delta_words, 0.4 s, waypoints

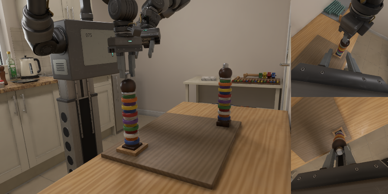R -66 81 724, 0 100 0, -73 0 -69, 30. L -11 21 822, -16 70 -70, -97 0 23, 44. Camera 379, -1 22 97, 100 5 0

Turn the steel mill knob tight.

R right 0 ccw 58 L right 0 tipaway 0
